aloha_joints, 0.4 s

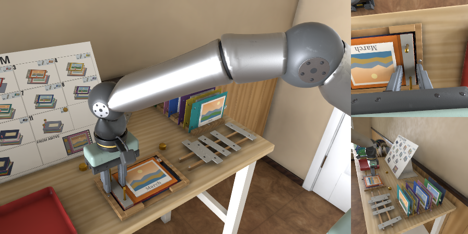R joints -50 55 -9 63 9 62 41, 512 473 29, 0 0 -100, 1 100 0, 28. Torso joints 450. Camera 51 685 536, 65 -54 -53, -61 -79 6
[-0.867, 0.960, -0.160, 1.107, 0.151, 1.082, 0.712, 0.26, 0.450]

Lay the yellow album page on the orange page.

[-0.866, 0.906, -0.159, 1.121, 0.141, 1.117, 0.697, 0.26, 0.450]
